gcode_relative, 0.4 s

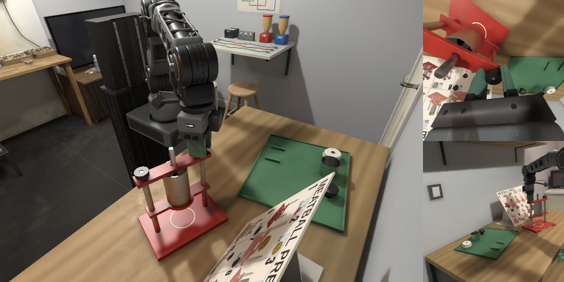R 509 -284 215, -1 -1 -100, -37 93 0, 29. Base. Camera 810 -605 545, -52 62 -58, 78 62 -4

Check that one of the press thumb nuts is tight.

G91 G1 X0.5 Y-0.3 Z-0.1 A0.0 B0.0 C-10.5 S0.6
